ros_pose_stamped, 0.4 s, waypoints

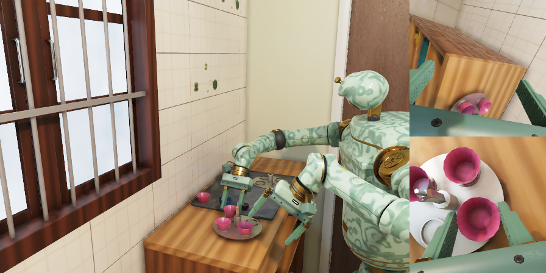R 565 -6 62, 20 47 -86, 92 -40 0, 54. L 441 313 164, 56 -8 -82, 82 -12 57, 110. Base. Camera 505 1149 609, 13 -96 -23, -99 -13 -1
right_pose: {position: {x: 0.5646, y: -0.0064, z: 0.0618}, orientation: {x: -0.807, y: -0.527, z: -0.222, w: 0.145}}
right_gripper: {position: 0.0539}
left_pose: {position: {x: 0.4411, y: 0.3131, z: 0.1638}, orientation: {x: 0.722, y: 0.626, z: 0.193, w: 0.224}}
left_gripper: {position: 0.1100}
base: {forward: 0.0000, left: 0.0000, turn_left: 0.000}

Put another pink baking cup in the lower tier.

right_pose: {position: {x: 0.5647, y: -0.0062, z: 0.0529}, orientation: {x: -0.808, y: -0.527, z: -0.222, w: 0.145}}
right_gripper: {position: 0.0515}
left_pose: {position: {x: 0.4410, y: 0.3130, z: 0.1638}, orientation: {x: 0.722, y: 0.626, z: 0.193, w: 0.224}}
base: {forward: 0.0001, left: 0.0001, turn_left: 0.000}
